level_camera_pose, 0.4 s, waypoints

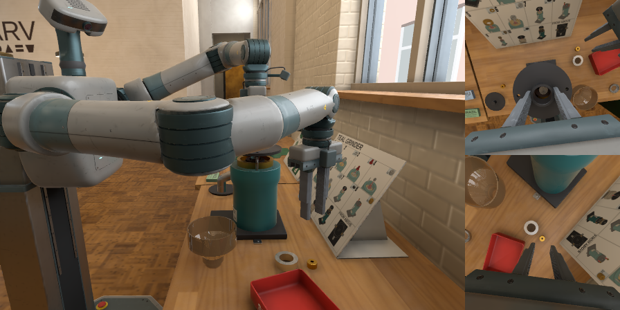R 190 299 624, 0 100 0, 85 0 53, 40. L 67 169 834, 0 100 0, 1 0 -100, 57. Base. Camera 449, 0 24 97, 100 2 0
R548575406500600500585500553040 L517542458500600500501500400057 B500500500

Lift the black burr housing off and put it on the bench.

R543550413500600500597500474040 L524537482500600500500500400048
